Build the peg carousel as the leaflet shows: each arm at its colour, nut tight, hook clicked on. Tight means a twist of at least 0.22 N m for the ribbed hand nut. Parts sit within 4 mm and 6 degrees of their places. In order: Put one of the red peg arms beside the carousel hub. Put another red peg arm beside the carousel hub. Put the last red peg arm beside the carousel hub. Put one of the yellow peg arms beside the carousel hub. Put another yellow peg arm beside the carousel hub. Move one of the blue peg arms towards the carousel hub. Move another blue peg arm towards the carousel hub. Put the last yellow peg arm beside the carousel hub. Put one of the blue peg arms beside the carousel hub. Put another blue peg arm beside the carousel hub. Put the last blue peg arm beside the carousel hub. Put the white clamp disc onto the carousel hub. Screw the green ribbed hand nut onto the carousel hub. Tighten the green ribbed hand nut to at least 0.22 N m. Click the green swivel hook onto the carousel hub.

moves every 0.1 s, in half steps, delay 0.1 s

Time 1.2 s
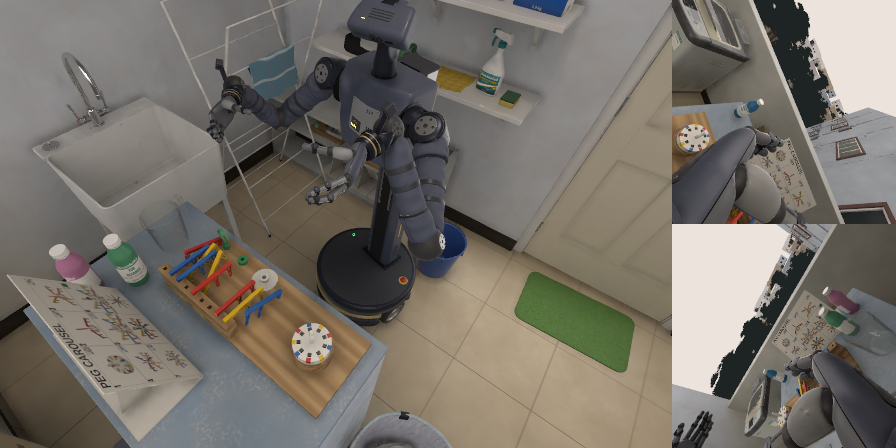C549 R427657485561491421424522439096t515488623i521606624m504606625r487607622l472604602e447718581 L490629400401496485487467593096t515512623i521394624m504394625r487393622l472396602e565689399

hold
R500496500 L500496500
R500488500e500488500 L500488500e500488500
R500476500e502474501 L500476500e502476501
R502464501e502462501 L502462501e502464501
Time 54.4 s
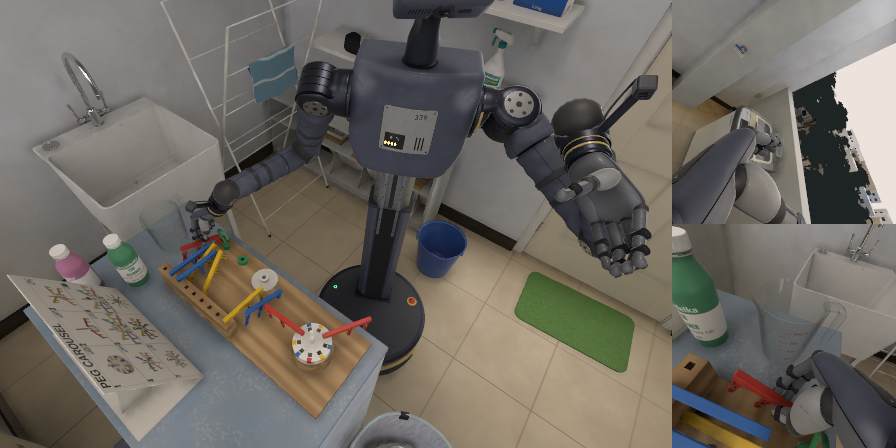C549 R399732431489590459423518561007t515536625i524557625m506558625r490540561l479540554e480689495 L587586326432496427432467565096t515512623i521394624m504394625r487393622l472396602e646646372

R496476505r500501497l500500498
R498458501
R500434500
R503414497502498501500r499501498l500501499
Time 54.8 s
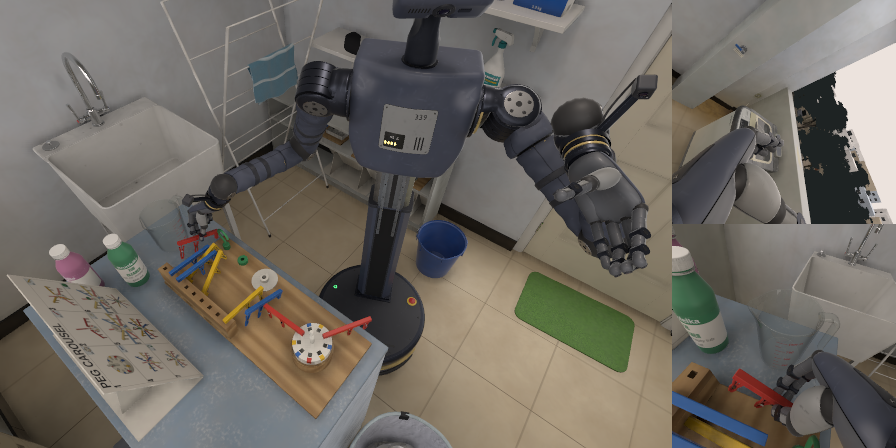C549 R398726432489590459423518561007t515536625i524557625m506558625r490541558l479540552e478688497 L587586327432496427432467565096t515512623i521394624m504394625r487393622l472396602e646646372

R516414482506498502500e464494494
R530424461510498503500e458500480
R549450439515496506500
R564474423518494509500
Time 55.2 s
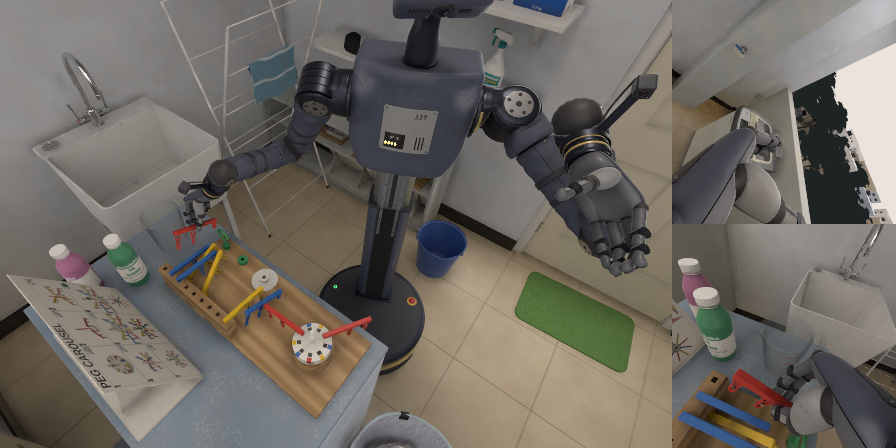C549 R403708427487592463421513560007t515536625i524557625m506558625r490542556l478541551e471687495 L587586327432496427432467565096t515512623i521394624m504394625r487393622l472396602e646646372

R570488414518492511500
R571494412516492511500e478516431
R570498414512492508500e487516428
R569502418509490507500e523526419
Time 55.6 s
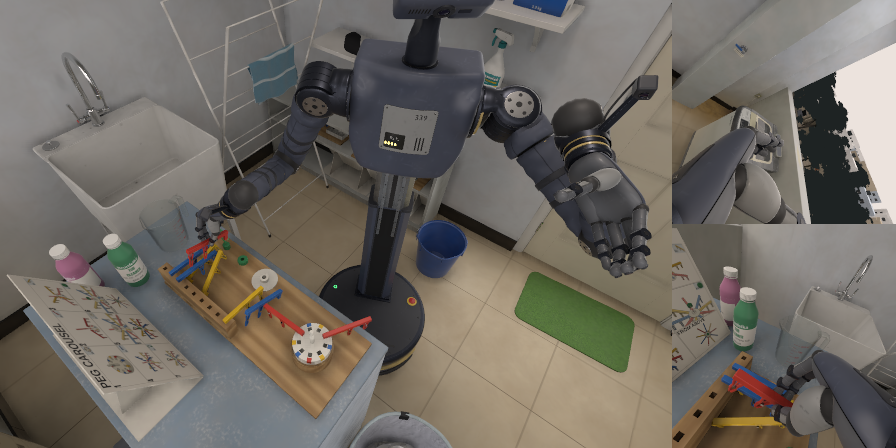C549 R417706409481595474418499557007t515536625i524557625m506558625r490542556l478541551e466691482 L587587326432496427432466565096t515512623i521394624m504394625r487393622l472396602e646646372

R569504418505488504500e564536414
R570504416501486502500e569530418
R572504417499486502500e547516430
R569506418498486501500e529506442
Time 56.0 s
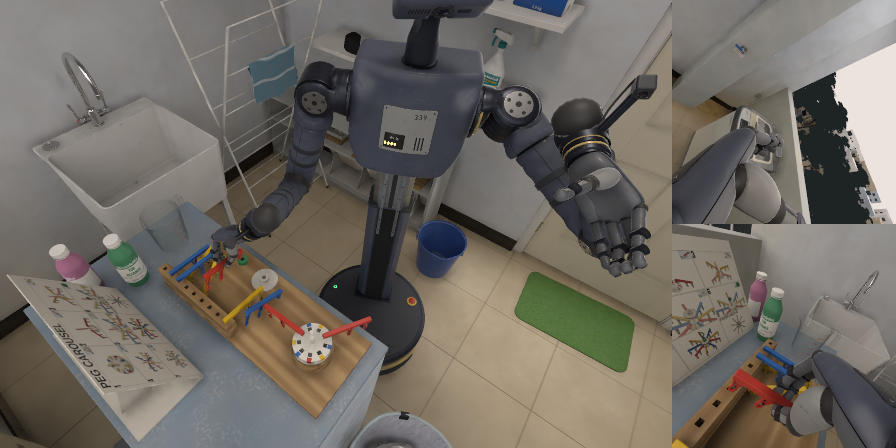C549 R434707389480595476413494548007t515536625i524557625m506558625r490542556l478541551e477697461 L587587326432496427432466565096t515512623i521394624m504394625r487393622l472396602e646646372

R567506419496486499500e526502445
R567508419495486496500e528500446
R567508419495484495500e528498448
R567510419494484492500e527496449
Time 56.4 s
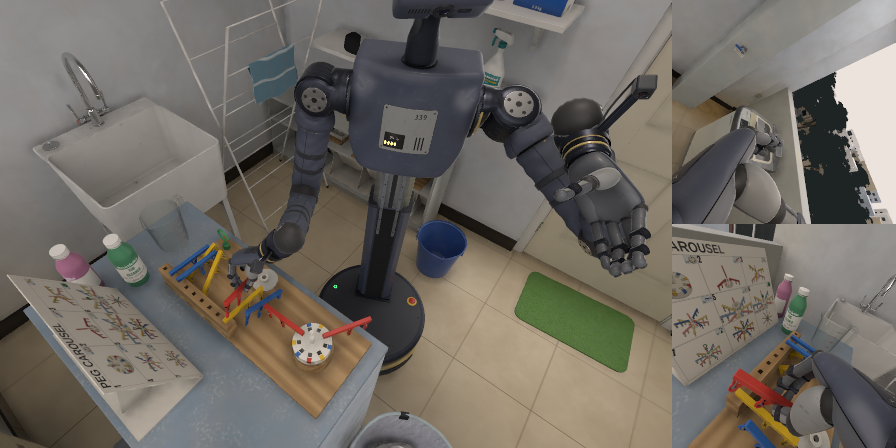C549 R449708371485595471408497539007t515536625i524557625m506558625r490542556l478541551e483697449 L587586327432496427432467565096t515512623i521394624m504394625r487393622l472396602e646646372

R569510420494484492500
R567510419496484491500
R567510419497482489500
R565512419497482489500e522486444
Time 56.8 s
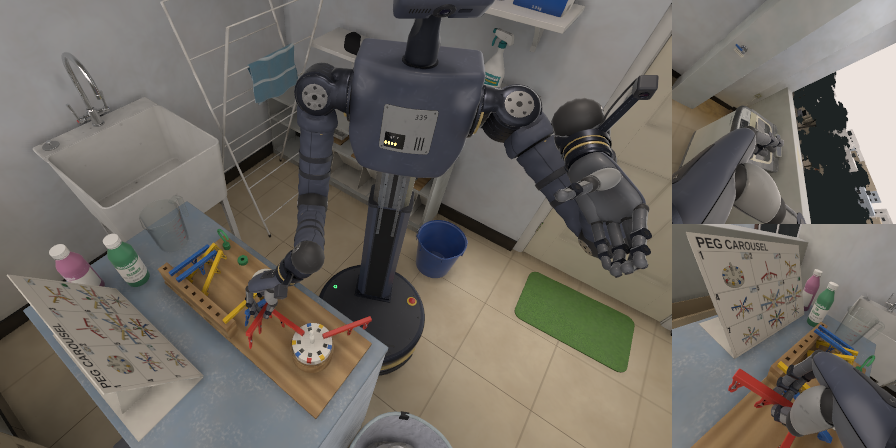C549 R464711353495594467404504527007t515536625i524557625m506558625r490542556l478541551e490696437 L587586326432496427432466565096t515512623i521394624m504394625r487393622l472396602e646646372

R565514419501482490500t502523491r500501499l500501499e501482440
R565514419503482488500e496476434
R565514419506484487500e493470431
R564516423508484488500e491464429
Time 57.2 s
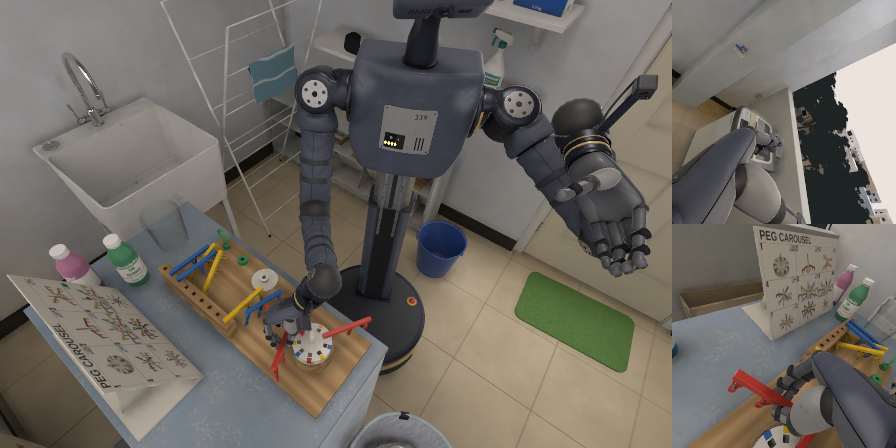C549 R477714338505595469402511517007t514536624i524557625m506558625r490543556l478542550e490692427 L587586327432496427432467565096t515512623i521394624m504394625r487393622l472396602e646646372

R552518434507486491500e487464438
R539518451506488493500e493470452
R520512474e497482474
Re500494492
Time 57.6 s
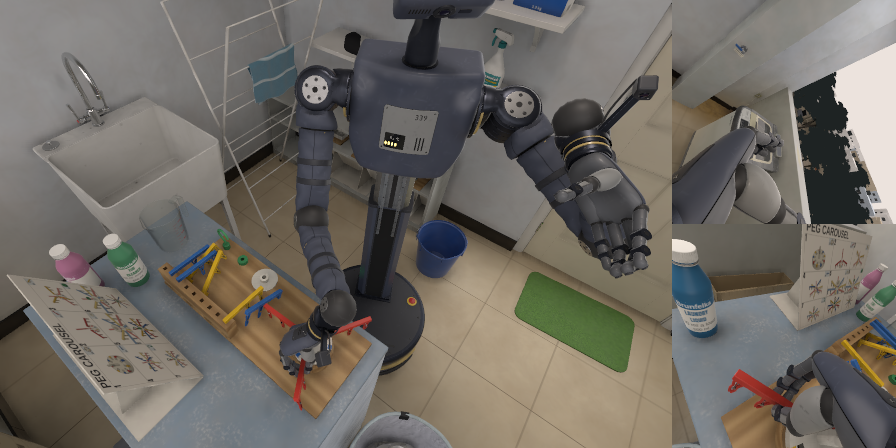C549 R488718325513596475402516508007t514536624i524557625m506558625r490543556l478542550e489684412 L587587326432496427432466565096t515512623i521394624m504394625r487393622l472396602e646646372

hold
hold
R499500502501500498500
hold
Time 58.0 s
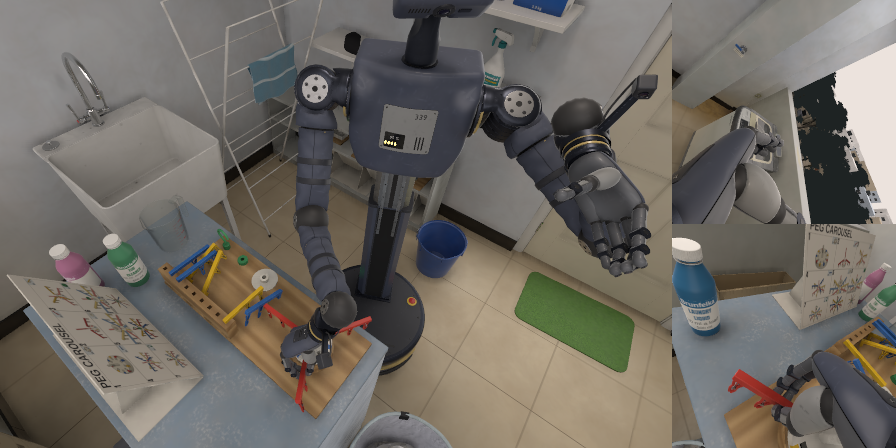C549 R488718325514596475402516508007t514536624i524557625m506558625r490543556l478542550e489684412 L587586327432496427432467565096t515512623i521394624m504394625r487393622l472396602e646646372

R499506502498502499500
R501514504497504497500
R500516506497504497500
R501510504
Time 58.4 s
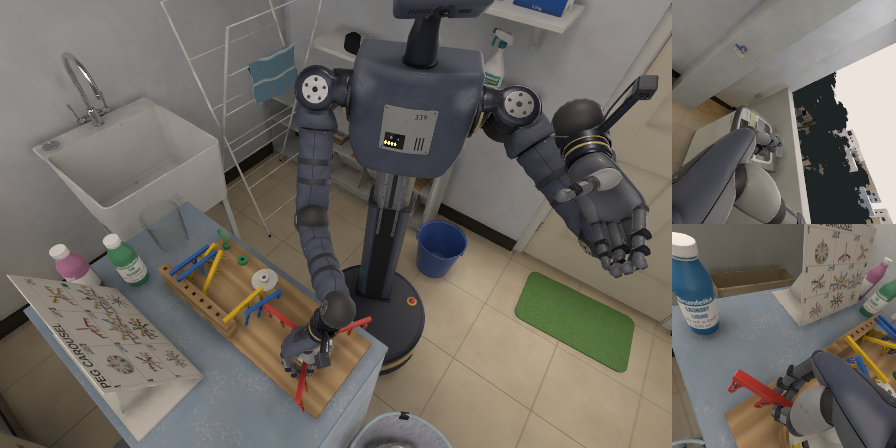C549 R488720326515595474402518510007t514536624i524557625m506558625r490543556l478542550e489685413 L587587326432496427432466565096t515512623i521394624m504394625r487393622l472396602e646646372

R498504501
R494502500
R495500503499502504500
R501498504501504513500e497498497
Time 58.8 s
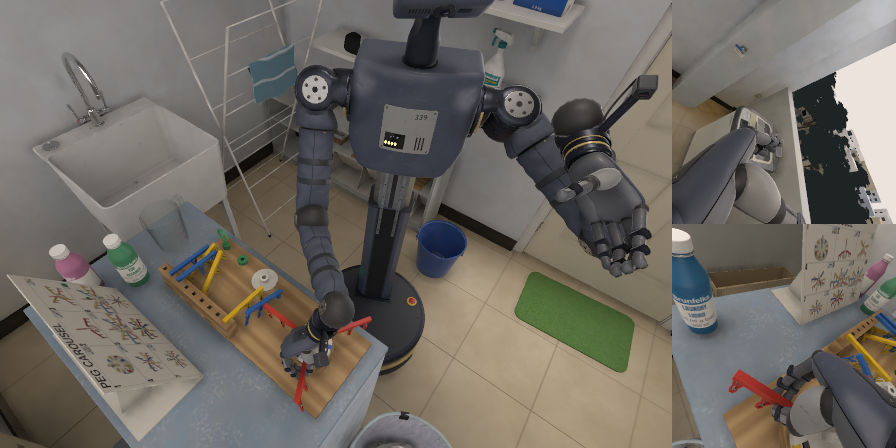C549 R487721326515595473402518510007t514536624i524557625m506558625r490543556l478542550e489685414 L587586326432496427432466565096t515512623i521394624m504394625r487393622l472396602e646646372

R508502500507504519500e494484477
R510508493519504520500e495464451
R508514486529502517500e502450436
R505518483533500509500e509444434
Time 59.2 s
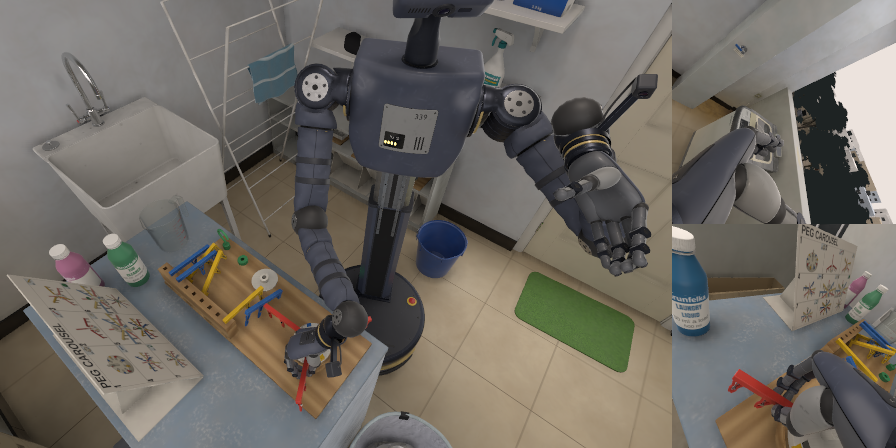C549 R488722326501598482401504514007t514536624i524557625m506558625r490543555l478542550e488682409 L587586327432496427432467565096t515512623i521394624m504394625r487393622l472396602e646646372

R501516488526500503500e510454449
R501510496513500499500e503476474
R502506501e498492491
hold
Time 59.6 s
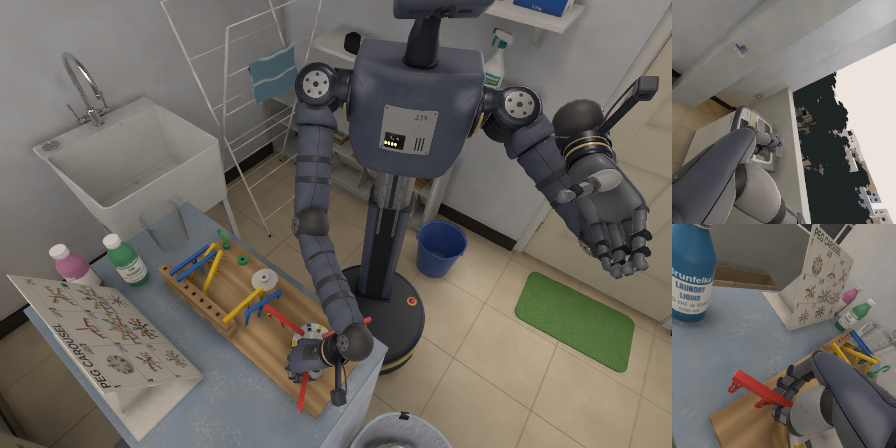C549 R489725324499600497401499514007t514536624i524557625m506558625r490543555l478542550e490673399 L587587326432496427432466565096t515512623i521394624m504394625r487393622l472396602e646646372

R500500500500500500500
hold
hold
R502506501
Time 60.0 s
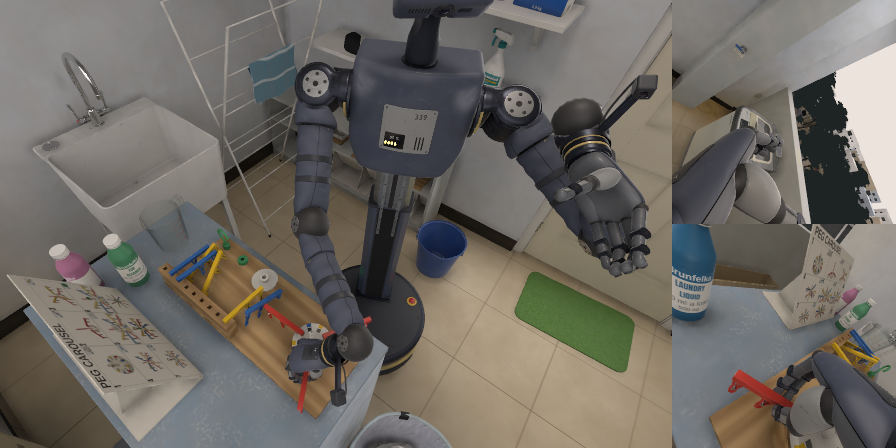C549 R489725324499600497401499514007t514536624i524557625m506558625r490543555l478542550e490672399 L587586326432496427432467565096t515512623i521394624m504394625r487393622l472396602e646646372

R499514502e497498497
R499518502e495496495
R498514499e495496495
R500508500
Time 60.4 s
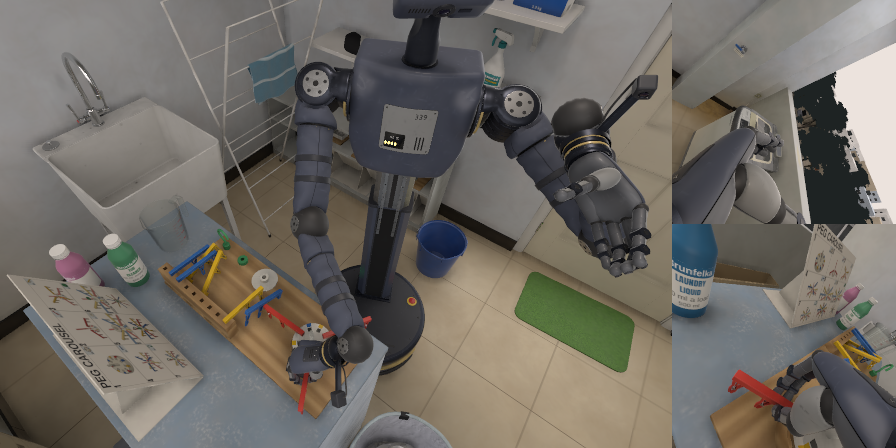C549 R489728324499600497401499514007t514536624i524557625m506558625r490543556l478542550e489672398 L587586327432496427432467565096t515512623i521394624m504394625r487393622l472396602e646646372

hold
hold
hold
Rt501512496i499494498m500494497
Rt499500500i500499500m500499500e493496496
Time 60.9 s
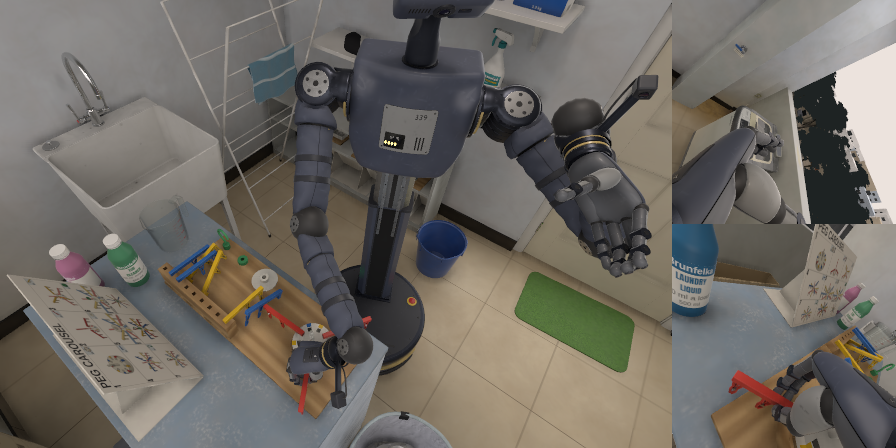C549 R489729324499600497401499514007t514536624i524557625m506558625r490543555l478542550e489672398 L587586327432496427432467565096t515512623i521394624m504394625r487393622l472396602e646646372

Rt500499500i500502500m500501500
R498498499498500499500t500498500i500503500m500503500
R500496500t500497500i500504500m500504500
R499492502498500501500i500504500m500504500
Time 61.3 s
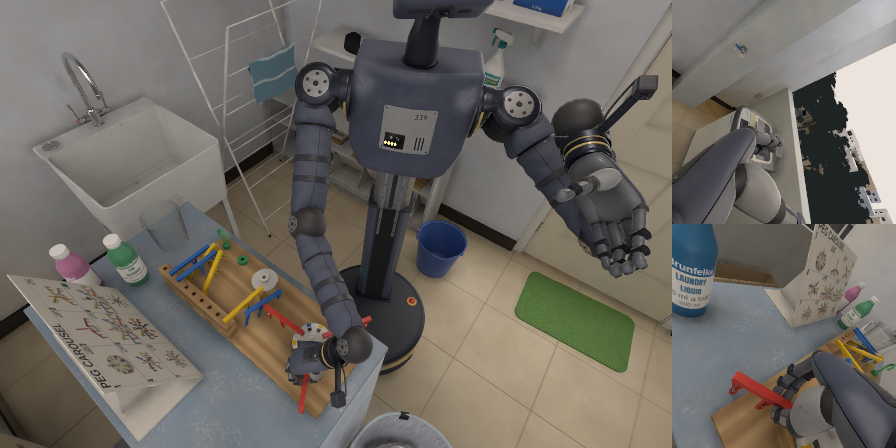C549 R489729324499600496401499514012t514533625i524560626m506560625r490543555l478542550e488671398 L587587326432496427432466565096t515512623i521394624m504394625r487393622l472396602e646646372

R499476504t500497500m500502500r500499502l500499501e485498500
R494460507496502501500t501499500i500501500r500499504l500499503
R469460527485510500500r500498507l501498506
R446474551475516501500l501499504
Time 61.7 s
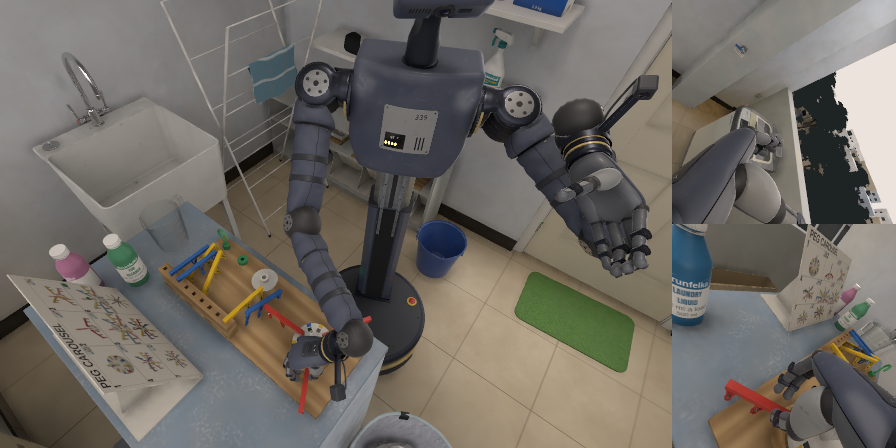C549 R488723325498600493401499515018t514530625i524563626m506563626r490541558l478541553e485672399 L587587326432496427432466565096t515512623i521394624m504394625r487393622l472396602e646646372

R429484565470520502500r500500503
R426488570470520502500r500500502l500500502
R421492571472522502500r500500502
R421496571479522502500r500500502
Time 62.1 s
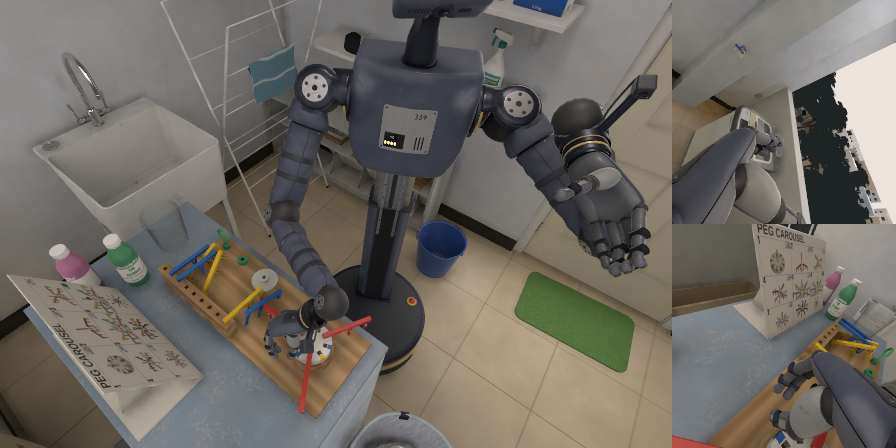C549 R473719338494596472404503529018t514530625i524563626m506563626r490541563l478540557e470681414 L587586327432496427432467565096t515512623i521394624m504394625r487393622l472396602e646646372

R421496571489524501500r500500502l500500502
R420496569499524502500e468514560
R421500567504524501500l501500501e508528559
R422504567505524504500l501499501e533536557
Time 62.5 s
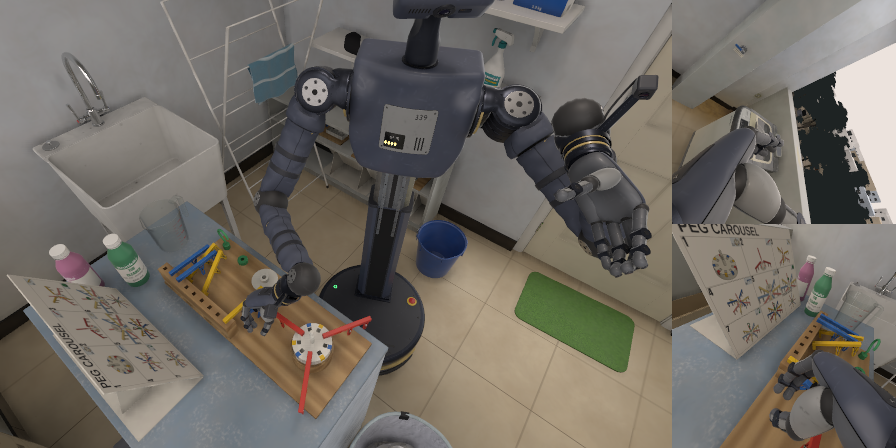C549 R453718355487594468412504547018t515530625i524563626m506563626r490540566l478540559e461688434 L587586326432496427432467565096t515512623i521394624m504394625r487393622l472396602e646646372

R427508566502524507500e520524554
R435510560497522510500
R455512541496516507500
R473512523498510506500
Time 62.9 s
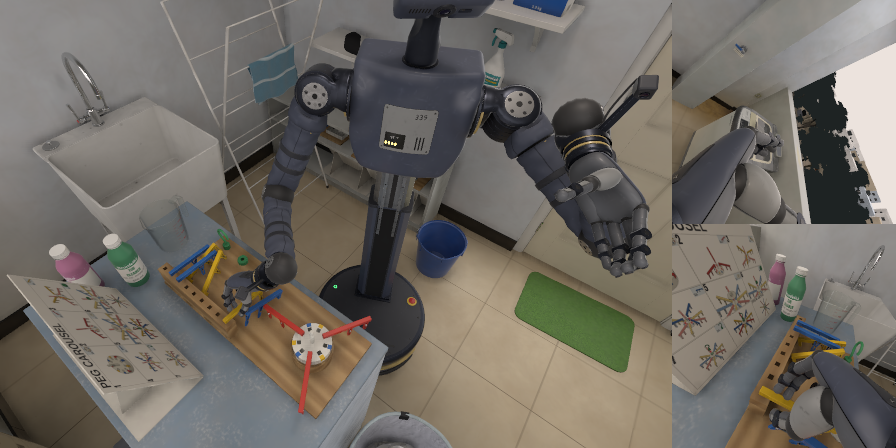C549 R439720367478593469420501560018t515530625i524563626m506563626r490540566l479539560e462691445 L587586327432496427432467565096t515512623i521394624m504394625r487393622l472396602e646646372

hold
R498504501
hold
R502500501
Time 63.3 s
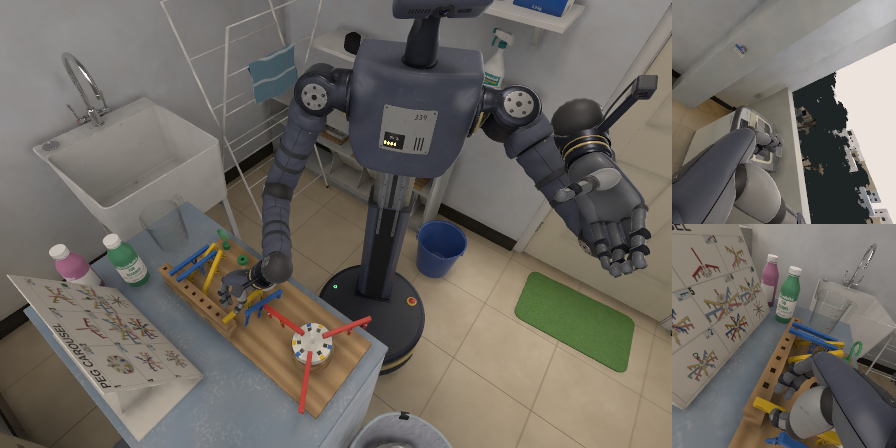C549 R438721368476592470421500561018t515530625i524563626m506563626r490540566l479539560e462691445 L587587326432496427432466565096t515512623i521394624m504394625r487393622l472396602e646646372

hold
hold
R500514500
R502526499
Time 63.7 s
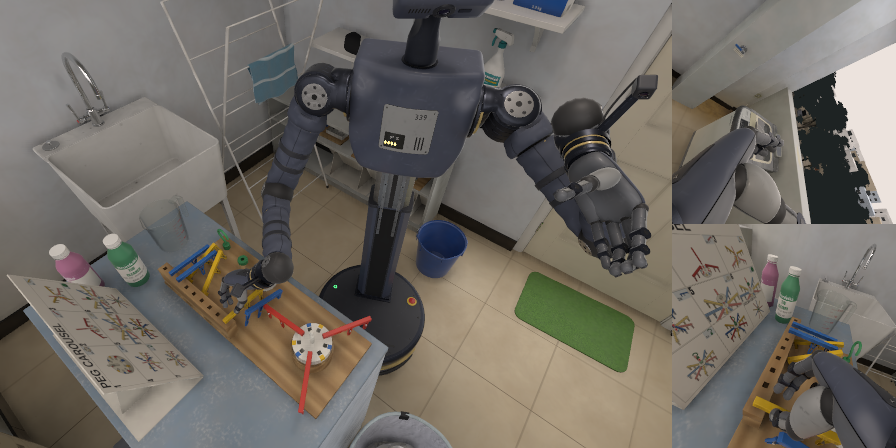C549 R438722368476592470421500561018t515530625i524563626m506563626r490540566l479539560e462691446 L587586327432496427432467565096t515512623i521394624m504394625r487393622l472396602e646646372

R502528501
R500524500
R499520502498500499500
R500518500
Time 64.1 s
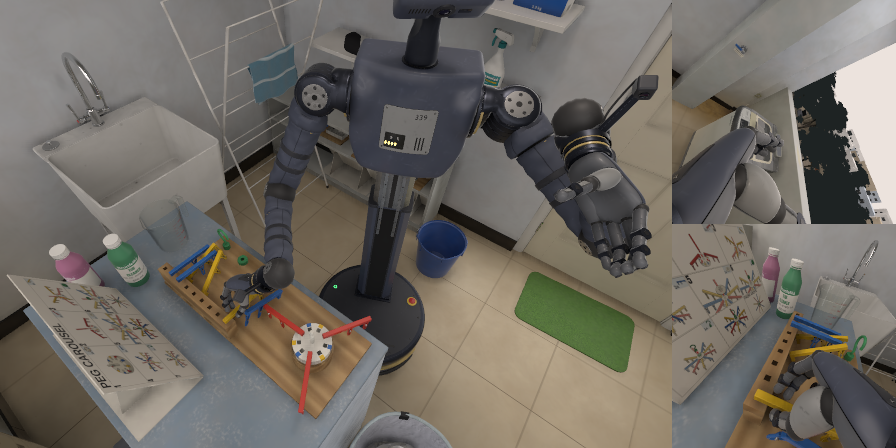C549 R438727368476592470421500561018t515530625i524563626m506563626r490540566l479539560e464692446 L587586326432496427432466565096t515512623i521394624m504394625r487393622l472396602e646646372

hold
hold
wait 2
Rt500506500i500495500m500495500
R499500502499500502500t500507500i500494500
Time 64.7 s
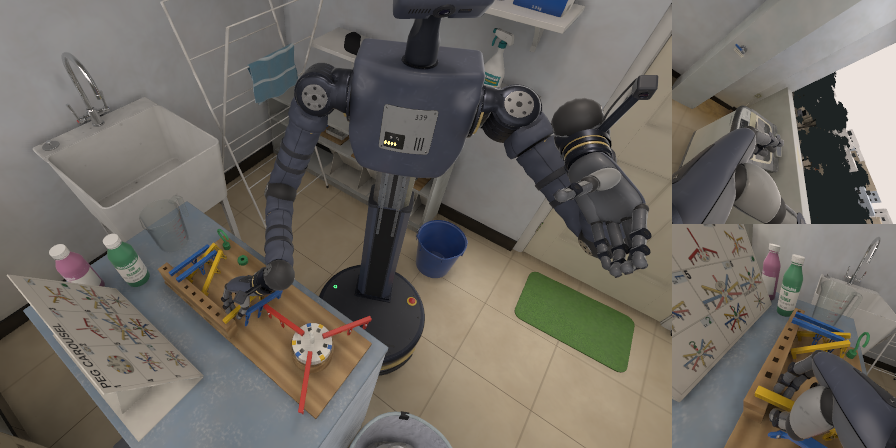C549 R438729368477592469421500561017t515531625i524563626m506563626r490540566l479539560e464692447 L587586326432496427432467565096t515512623i521394624m504394625r487393622l472396602e646646372

Rt500507500i500494500m500494500
Rt500502499i500498499m500499499
R500500500498500499500t501511496i499495498m500496498r500500499l500500499
Rt502519493i498491497m500492496r500500497l500500497
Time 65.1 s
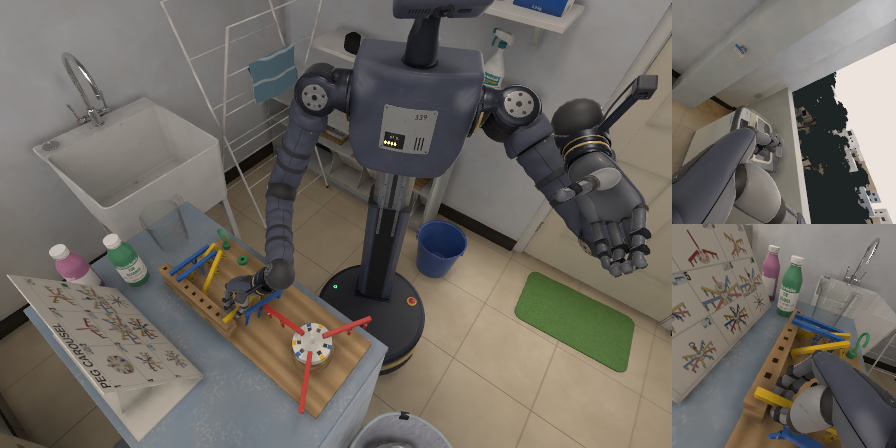C549 R438728368476592469421500561009t515534626i524558626m506559626r490540566l479539560e464692447 L587586327432496427432467565096t515512623i521394624m504394625r487393622l472396602e646646372

R500494500505500497500t503525490i497488496m500489495l501500497
R501486498510500495500i497488495r500500497l501501497
R501474498508500494500i498487495m499489495r500500497l501501497
R500460500e484492491
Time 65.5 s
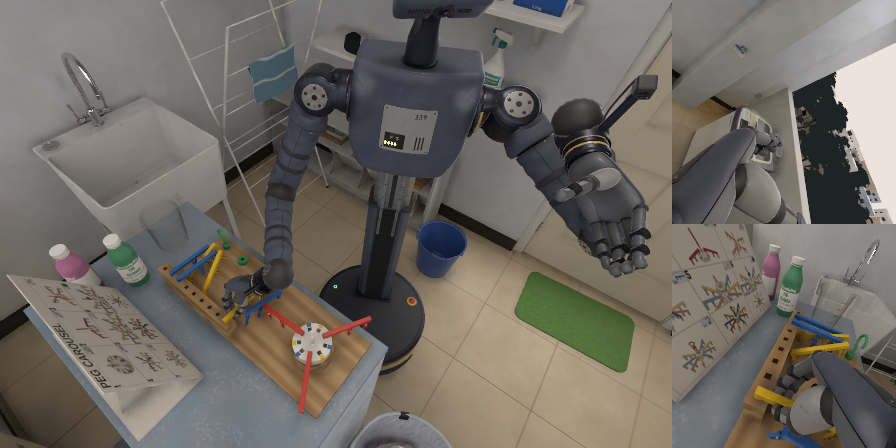C549 R438727368478593472421500561007t515537624i523558626m507558625r490540563l479539556e464692446 L587586326432496427432467565096t515512623i521394624m504394625r487393622l472396602e646646372

R502440499501494498500r500500497l500500498e502500492
R505428495500488500500e542514491
R512442495501478498500i497488496r500501497l500500498e551518498
R519466493502470499500e533512509
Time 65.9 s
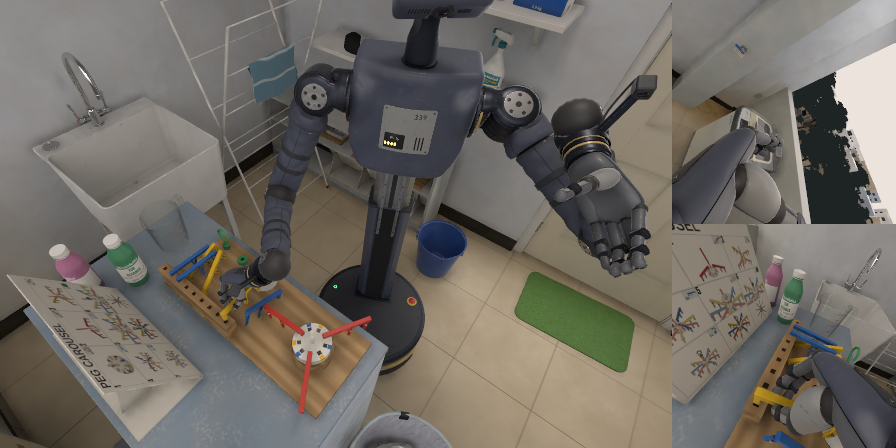C549 R438716367481594472418501558007t515536624i525557626m506558625r490540559l479540554e466692443 L587586327432496427432467565096t515512623i521394624m504394625r487393622l472396602e646646372

R522482490502464501500e518508516
R520486487503464505500i497488495r500501498l500501499e514508516
R520490487502464507500e503504518
R522494488502464507500
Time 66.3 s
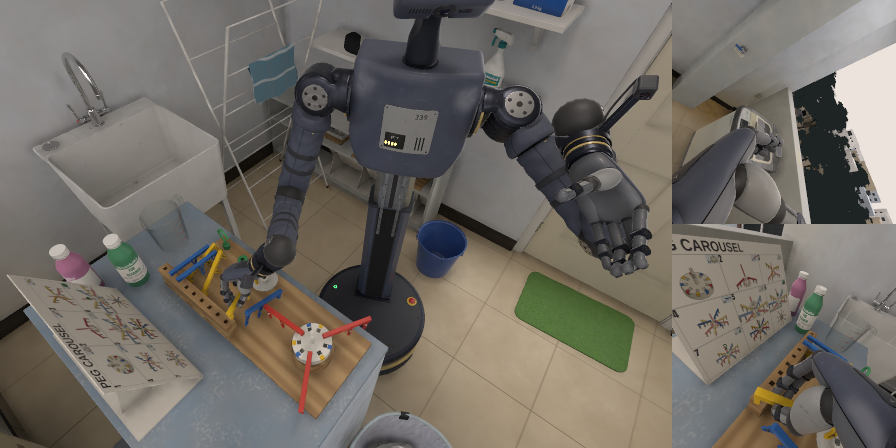C549 R443710365488595470407499536007t515537624i524558626m506558625r490541557l479540552e471695446 L587586326432496427432467565096t515512623i521394624m504394625r487393622l472396602e646646372

R522494488504464509500r499502499l500501499
R524496488503464511500
R522498488503466511500
R522498488503466511500
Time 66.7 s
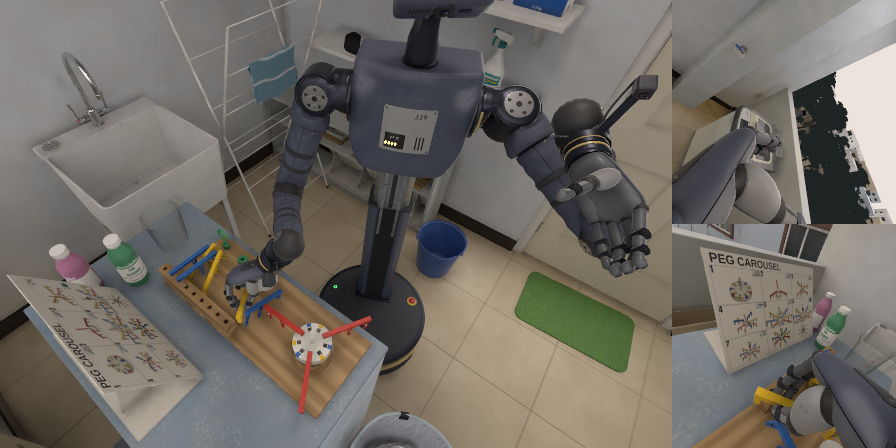C549 R448709363489595469401492510007t514537624i523558626m506558625r490543556l478542551e469694450 L587586326432496427432467565096t515512623i521394624m504394625r487393622l472396602e646646372

R522498488502466513500
R524498490502466513500e470490518
R524498490501466513500
R522500488501466513500
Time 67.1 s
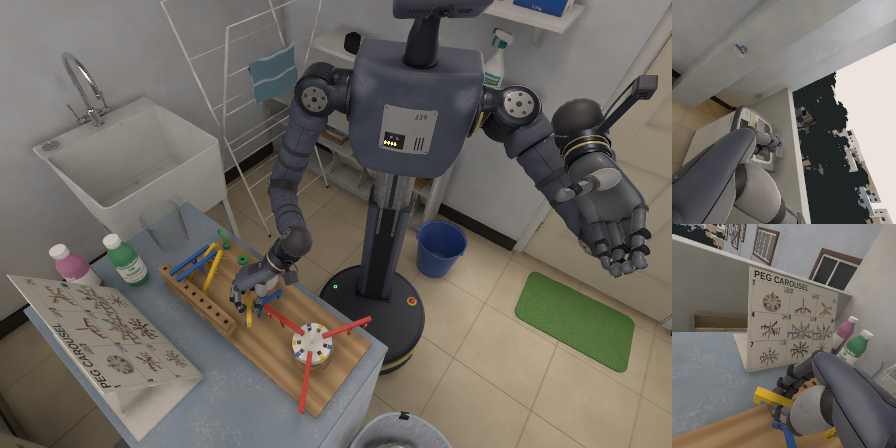C549 R453708360488594469403483484007t514537624i523558626m506558625r490543556l478542551e464693454 L587586326432496427432467565096t515512623i521394624m504394625r487393622l472396602e646646372

R522502488503464511500
R522502488504464509500
R520502489504466507500
R520504489505464505500
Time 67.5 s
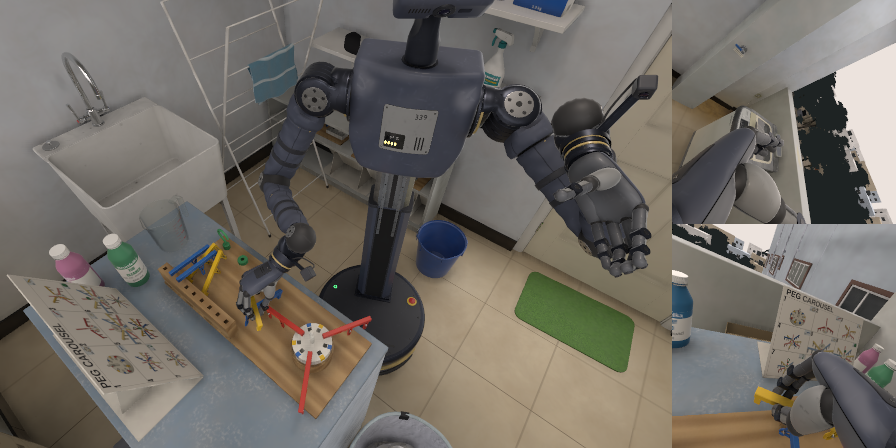C549 R458709357488594467412475459007t514537624i523558626m506558625r490543556l478542551e458690457 L587586327432496427432467565096t515512623i521394624m504394625r487393622l472396602e646646372

R520502489505464504500e463480506
R518502488508464502500e461478499
R518502487511466499500e464478494
R516502486511466497500
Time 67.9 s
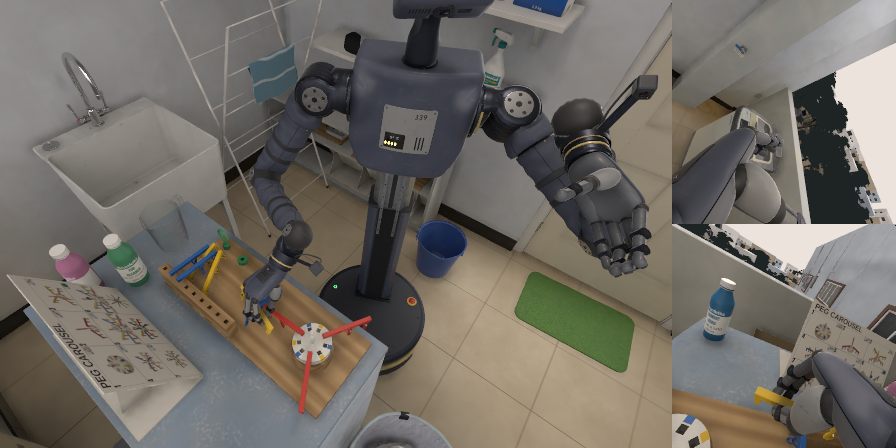C549 R462709355494595470427475437007t514537624i523558626m506558625r490543556l478542551e451687458 L587586327432496427432467565096t515512623i521394624m504394625r487393622l472396602e646646372

R516502488514466496500
R516504488514466496500
R516504488514466496500
R516506488516466496500
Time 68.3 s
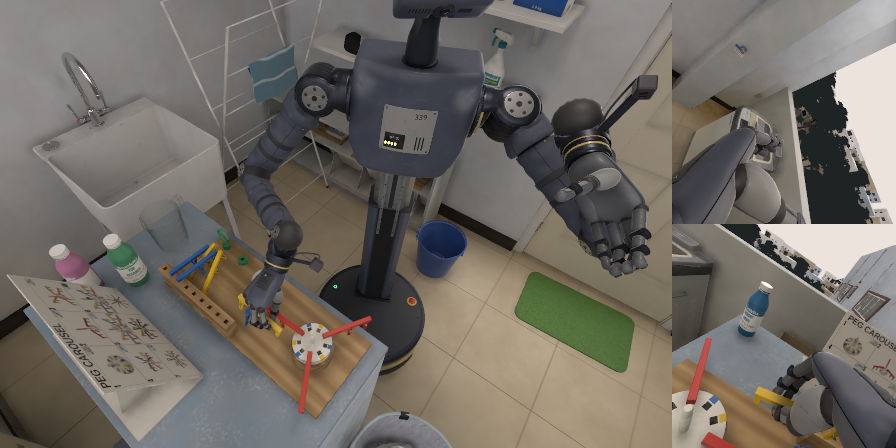C549 R466710352503598478445483418007t514537624i523558626m506558625r490543556l478542551e444682455 L587586326432496427432467565096t515512623i521394624m504394625r487393622l472396602e646646372

R516506486518468497500
R516506486518468497500
R518508487516468494500
R516508488516468494500
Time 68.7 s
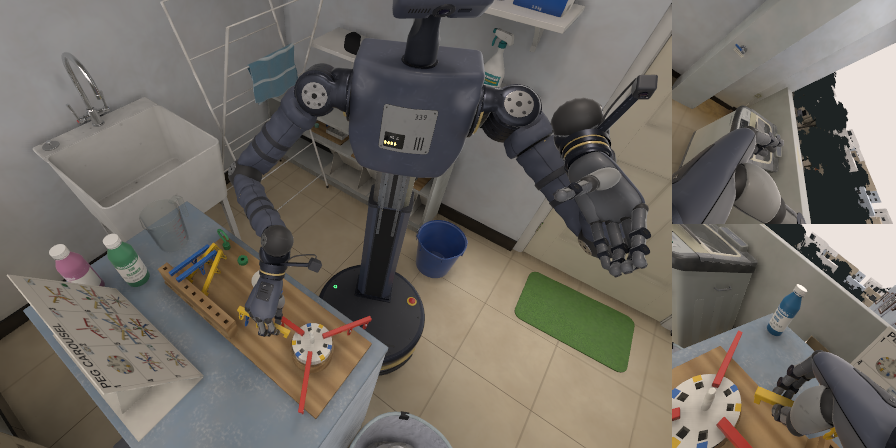C549 R470712350509599492467496406007t514537624i523558626m506558625r490543556l478542551e439677449 L587586327432496427432467565096t515512623i521394624m504394625r487393622l472396602e646646372

R516510488518468497500
R516512488518468497500
R518520487518470497500
R516524488515474498500
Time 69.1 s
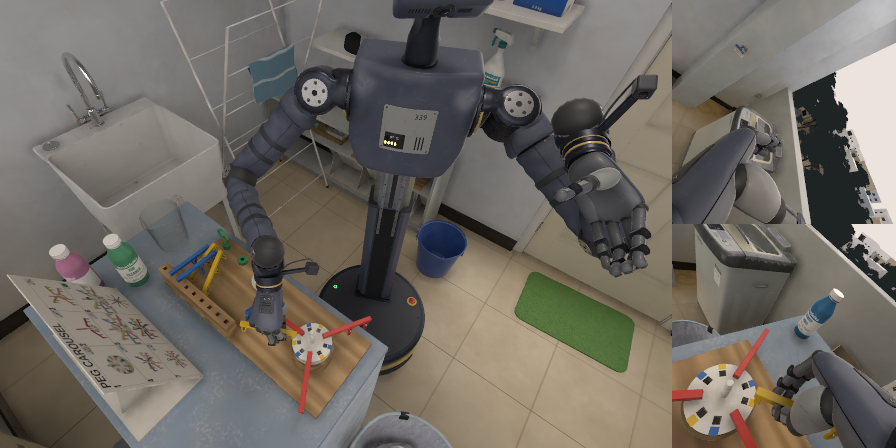C549 R474714348512599508490509401007t514537624i523558626m506558625r490543556l478542551e438674441 L587586327432496427432467565096t515512623i521394624m504394625r487393622l472396602e646646372

R510524493509484498500
R504520499
R499510502
hold
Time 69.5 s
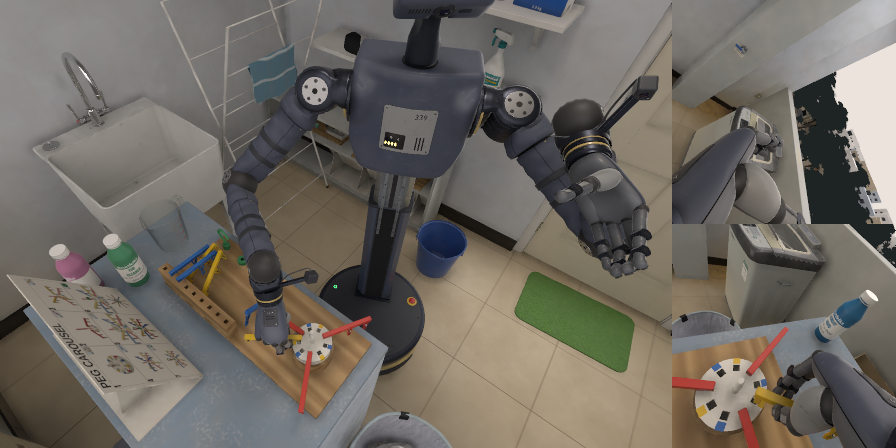C549 R476719346511598517503517401007t514537624i523558626m506558625r490543556l478542551e439674437 L587587326432496427432466565096t515512623i521394624m504394625r487393622l472396602e646646372

hold
hold
R500508500499504502500
R500514500499506502500
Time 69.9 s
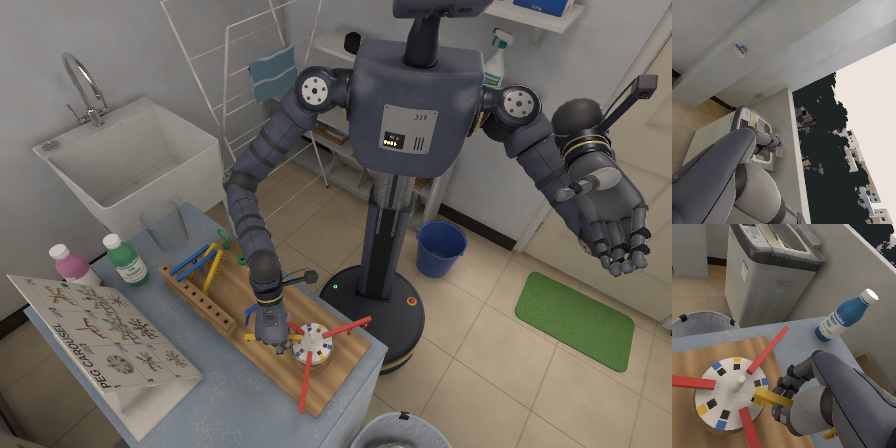C549 R476720347511598516503516401007t514537624i523558626m506558625r490543556l478542551e439674437 L587586327432496427432467565096t515512623i521394624m504394625r487393622l472396602e646646372

R500514500500504500500
R501508498
R502504494
R502502492
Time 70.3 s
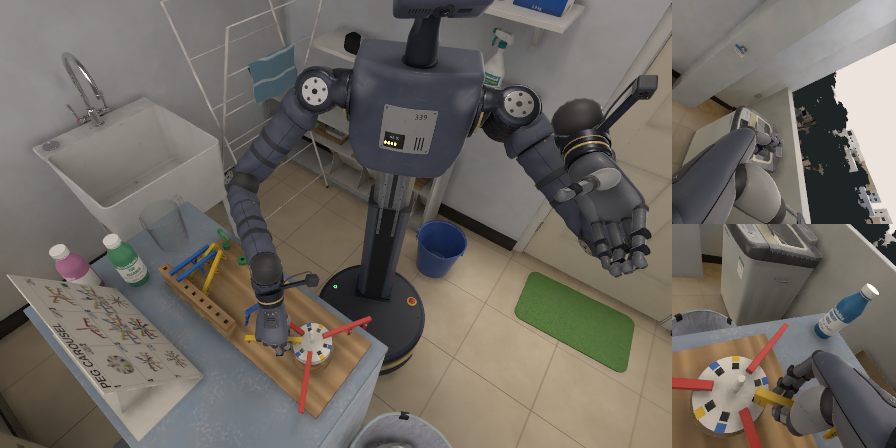C549 R476722346511598516500516401007t514537624i523558626m506558625r490543556l478542551e440675437 L587586327432496427432467565096t515512623i521394624m504394625r487393622l472396602e646646372

R502500499492498500500
R503498505482496497500
R497502510479496488500t505522491m499488494
R490506512479496477500
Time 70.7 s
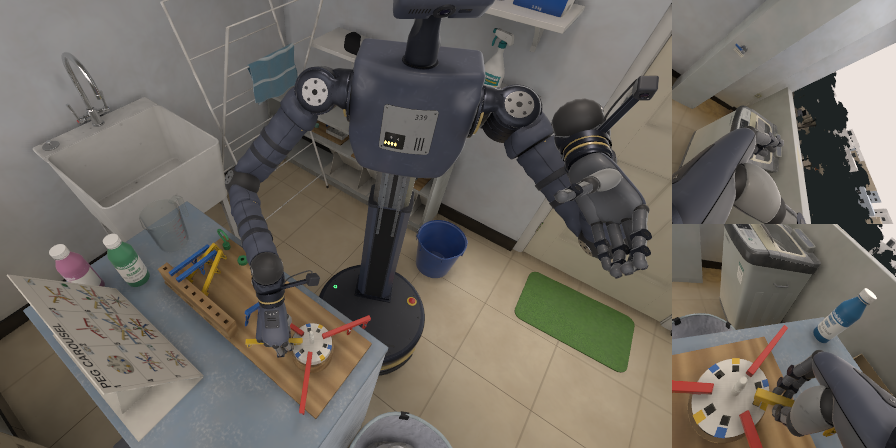C549 R477722346513599508502508400007t514537624i523557626m506559626r490543556l478542551e439675442 L587587326432496427432466565096t515512623i521394624m504394625r487393622l472396602e646646372

R487510509486498469500
R486514504492500469500
R491512502495500480500
R495508503
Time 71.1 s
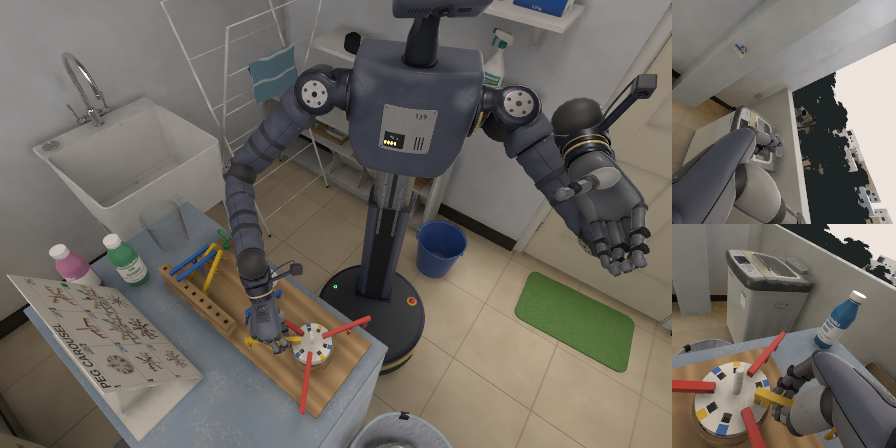C549 R475724347531595500504499400007t515537624i523558626m506558625r490543556l478542551e437675448 L587586327432496427432467565096t515512623i521394624m504394625r487393622l472396602e646646372

R499504502501500498500
hold
hold
hold
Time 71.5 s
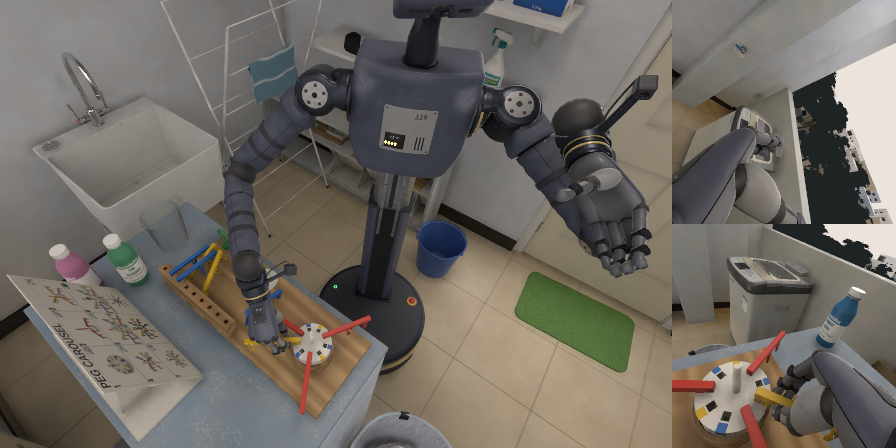C549 R475725347535594500504498400007t515537624i523558626m506558625r490543556l478542551e436674449 L587586327432496427432466565096t515512623i521394624m504394625r487393622l472396602e646646372

R500508500
R500514500
R500518500500498500500
R500516500
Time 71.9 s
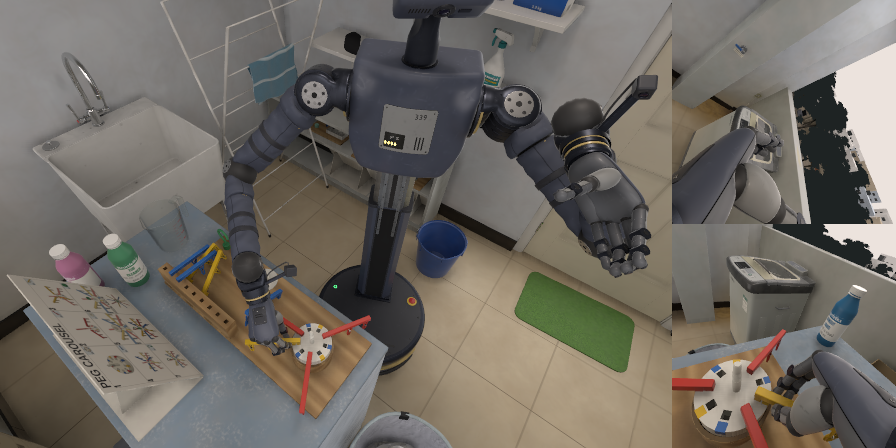C549 R475727347535594500504498400007t515537624i523558626m506558625r490543556l478542551e437675449 L587586326432496427432467565096t515512623i521394624m504394625r487393622l472396602e646646372

R500510500
hold
hold
Rt501512496i499494498m500494497
